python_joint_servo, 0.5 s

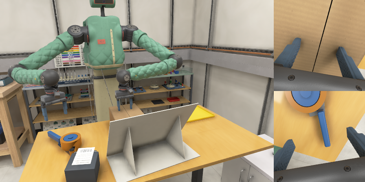R joints 41 53 -47 101 62 -94 0, 758 -401 171, 4 -1 -100, 58 -82 3, 100. L joints 62 28 -83 102 64 -88 73, 703 0 127, 0 0 -100, 1 -100 0, 69. Torso joints 829. Base. Camera 1733 -239 570, -91 29 -30, 31 95 -3
right.servo_j([0.723, 0.931, -0.826, 1.761, 1.077, -1.634, 0.006])
right.gripper.move(0.100)
left.servo_j([1.086, 0.495, -1.453, 1.773, 1.122, -1.535, 1.267])
left.gripper.move(0.069)
torso.move(0.829)
base.move(0.000, 0.000, 0.000)

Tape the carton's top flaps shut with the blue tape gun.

right.servo_j([0.739, 0.923, -0.822, 1.719, 1.106, -1.659, -0.017])
left.servo_j([1.082, 0.495, -1.456, 1.772, 1.117, -1.530, 1.267])
left.gripper.move(0.070)
